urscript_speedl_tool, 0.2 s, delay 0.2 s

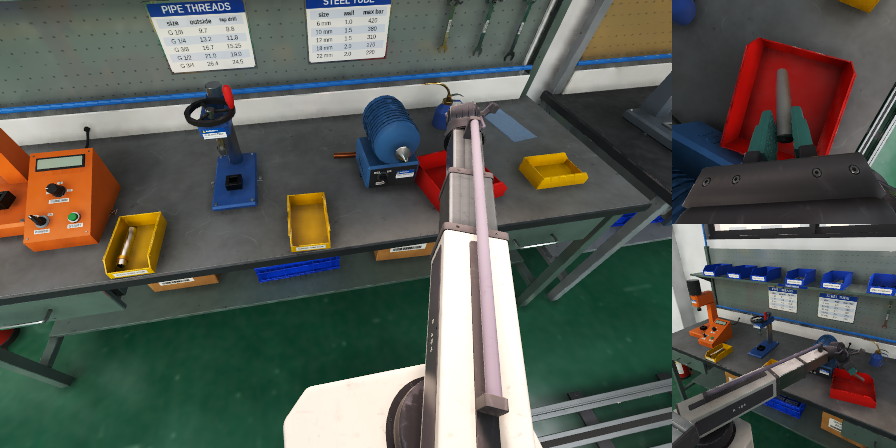R 385 557 757, 41 82 40, 71 0 -71, 20. Base. Camera 713, 0 76 65, 100 0 0

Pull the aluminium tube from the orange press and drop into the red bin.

speedl(in_tool([-0.058, -0.002, 0.079, 0.00, 0.00, 0.00]), a=5)
rq_move(254)
set_base([0.000, 0.000, 0.00])
